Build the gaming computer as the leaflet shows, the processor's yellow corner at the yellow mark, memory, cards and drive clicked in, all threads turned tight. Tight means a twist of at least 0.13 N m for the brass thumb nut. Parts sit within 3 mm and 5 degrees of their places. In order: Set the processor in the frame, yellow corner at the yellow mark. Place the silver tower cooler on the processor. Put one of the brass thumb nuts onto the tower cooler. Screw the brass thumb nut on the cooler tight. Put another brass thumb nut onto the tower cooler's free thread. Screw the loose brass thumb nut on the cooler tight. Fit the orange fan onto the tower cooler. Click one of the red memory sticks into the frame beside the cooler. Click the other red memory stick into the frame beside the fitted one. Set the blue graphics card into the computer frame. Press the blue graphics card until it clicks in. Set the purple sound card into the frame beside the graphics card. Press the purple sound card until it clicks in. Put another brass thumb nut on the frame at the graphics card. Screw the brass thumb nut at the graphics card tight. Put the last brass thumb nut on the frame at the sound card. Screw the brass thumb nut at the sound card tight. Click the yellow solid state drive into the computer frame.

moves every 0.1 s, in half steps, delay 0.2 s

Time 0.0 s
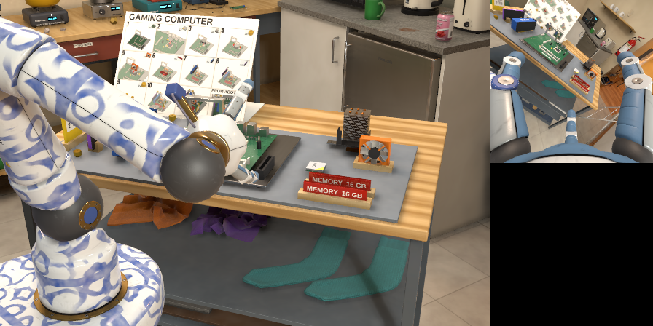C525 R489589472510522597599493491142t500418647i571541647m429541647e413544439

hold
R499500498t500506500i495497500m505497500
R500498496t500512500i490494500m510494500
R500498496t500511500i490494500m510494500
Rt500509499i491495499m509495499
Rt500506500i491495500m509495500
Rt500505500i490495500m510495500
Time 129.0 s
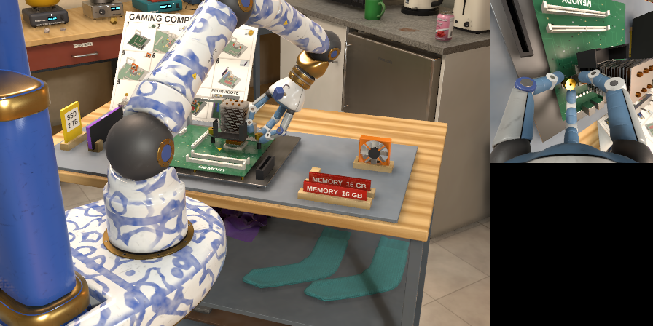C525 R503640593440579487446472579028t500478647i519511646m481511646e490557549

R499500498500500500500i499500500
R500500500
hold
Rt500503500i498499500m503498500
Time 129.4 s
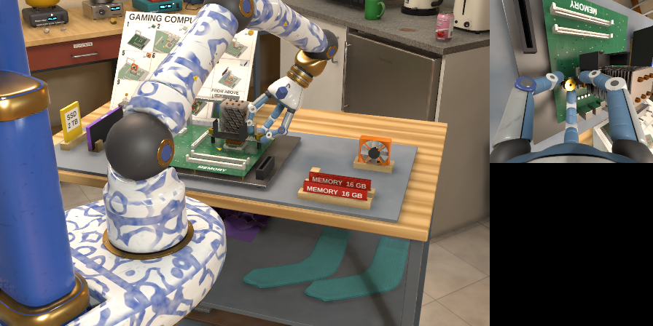C525 R503640593441579484442472577028t500478647i519511646m481511646e490558549

Rt500505500i496498500m504497500
Rt500505500m504497500
Rt500505500i496498500m504498500
Rt500499500i496498500m500500499
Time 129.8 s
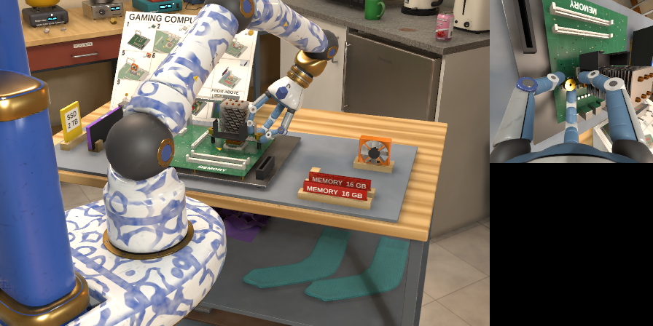C525 R503640593441579484442472577024t500481647i517510646m483510647e490558549

Rt500499499i496498500m500500499
Ri496497500
R500500500i496497500
Ri496497500
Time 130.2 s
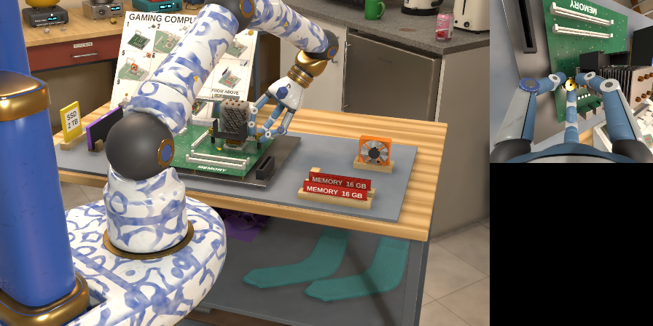C525 R503640593441579484442472577020t500481647i513508646m484510647e490558549

Rt500502499i497498498m503498499
Rt500506497i492496495m508495496
Rt500507497i491495494m509494495
Rt500508497i490494494m510494495
Rt500509496i488493493m511493494
Rt500511496i487492492m513492493
R502502499500504500500t500513494i484491489m516490491
R502502499500518500500t500514493i483490488m517489489
R502502499500532500500e494480489
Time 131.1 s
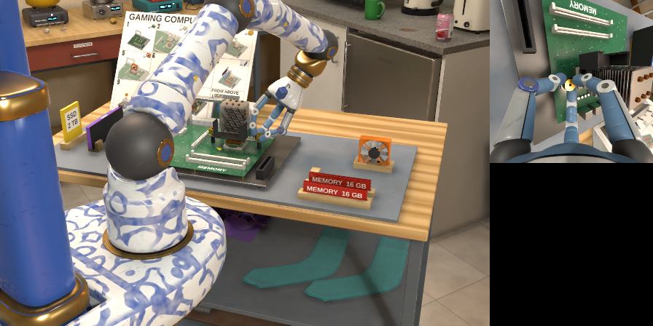C525 R503640593440579484442472577013t500483646i509505645m486509645e490558549

R501502497500538500500t500514493i487493493
R501504497500540500500i488494494m515487489
R501504497500540500500
R501504497499540498500i488496494m514484489
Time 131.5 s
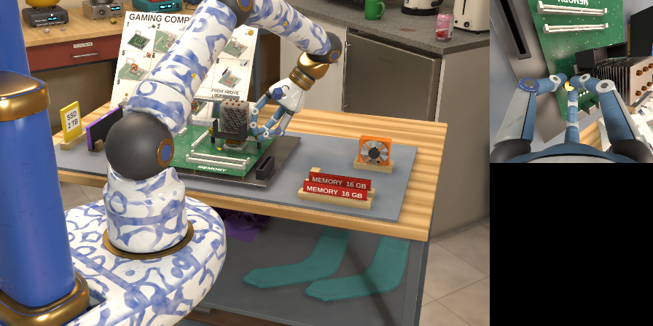C525 R503640594438578497461472588010t500484645i506502643m489510645e489552545

R499504498499540498500
R499504498502540499500i487497494m512482489
R501506497502540499500
R499506498499540498500t500514493i487498495m512481489
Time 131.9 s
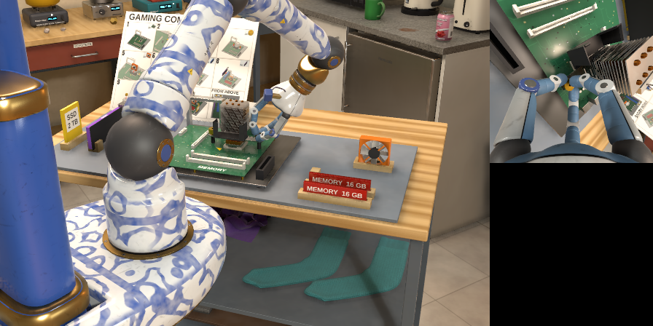C525 R503639594440578515487472595009t500484645i507501643m489511645e487546541

R499506498499542498500
R499506498500542500500e477474483
R499506498500542500500i488500495m512479488
R497506499499538498500
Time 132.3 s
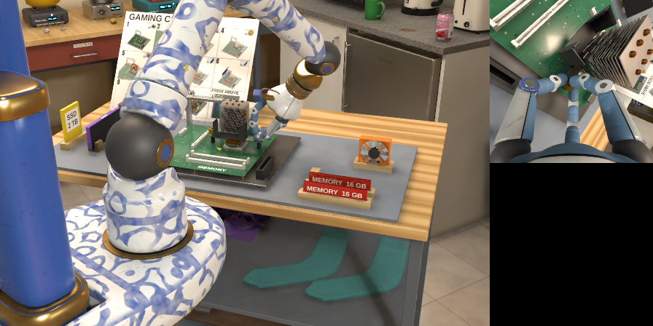C525 R503639594445579529511472595009t500484645i506501643m489511645e485541537

R497506499499524498500
Ri487501495m511478487
R500508500498502501500
Ri487502496m512477487
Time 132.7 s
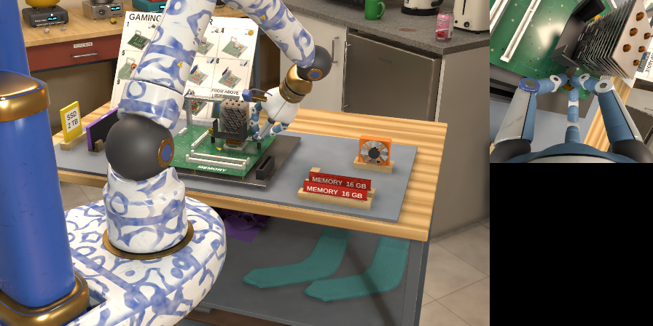C525 R503639593454578542533472590010t500484645i507501643m488511646e481537533

hold
R500506500t500510495i492500497m509483491
R500502500t500503499i497500499m503495498
R500498500t500499500i500500499m501503500
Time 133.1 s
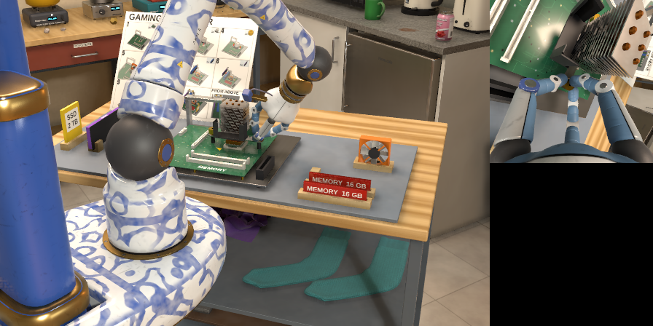C525 R504639593454578542534472590010t500484645i507502644m487509645e481537533

R500498500501500502500t500499500i501501499m500503500
R500500500501500502500t500498500m499502500
Rt500498500i502501500m498502500
Rt500497499i502502500
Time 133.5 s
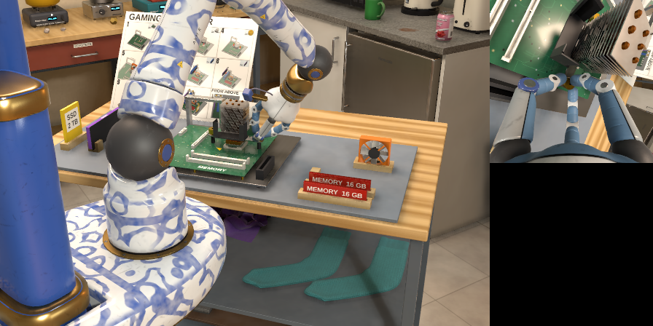C525 R504639593454578542534472590013t500482646i508502644m487511646e481537533

Rt500498500i505503501m498500500
R500500500500496500500i508506502m497499501
R501500502499478498500t500499501i507506502
R502498504499460498500i505505502m497499501
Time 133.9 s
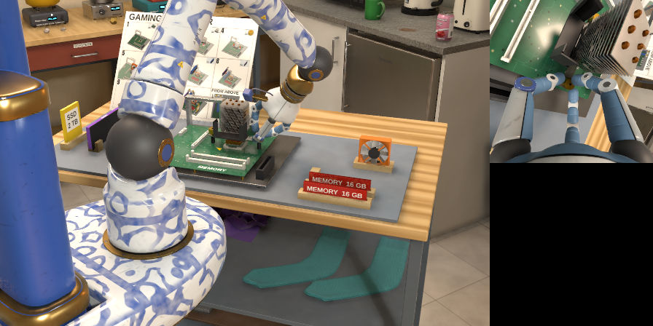C525 R504639593454578542534472590020t500479645i512504644m484513646e481537533

R504500503499446498500i503503501
R502500504499438498500
R502500504500436500500
R501502506500436500500
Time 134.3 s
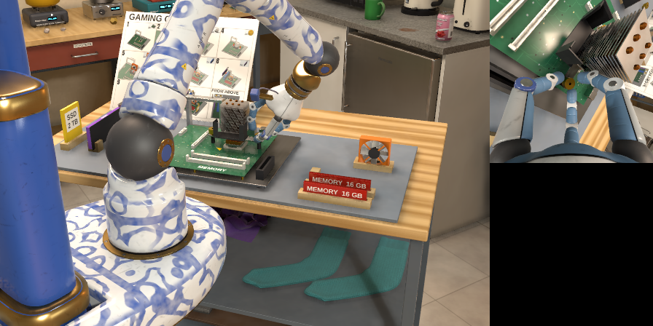C525 R504639593446579529510472596026t500479646i518510646m482511647e484541537

R500502504500436500500e512552541
R496502505498440501500
R496502505498450501500
R497502504499464503500
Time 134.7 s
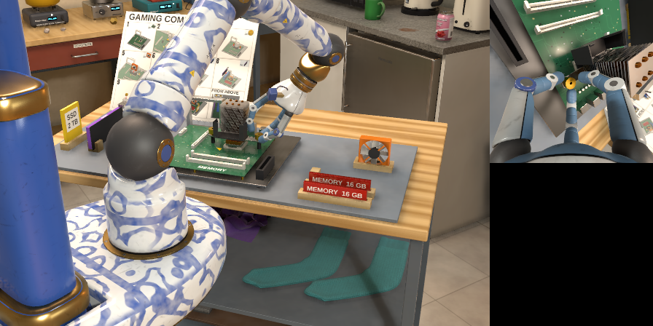C525 R504639593439579501465472589027t500478646i518511646m481511647e489551545

R500502500501482502500
hold
hold
R500500500500500500500
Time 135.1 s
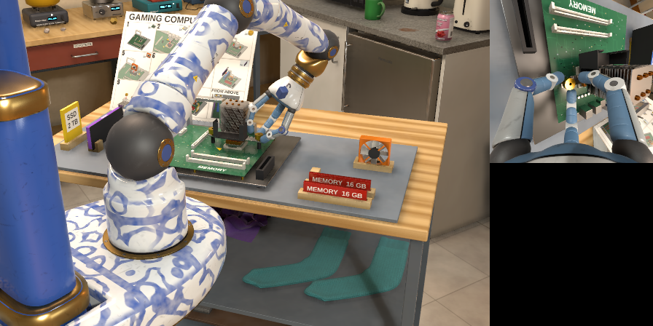C525 R503640594440579484442472577027t500478646i518511646m481511647e490558549

Rt500502501i498499501m503498500
R498500501t500504501i496498501m505497500
Rt500505500i496498500
Rt500506500i495497500
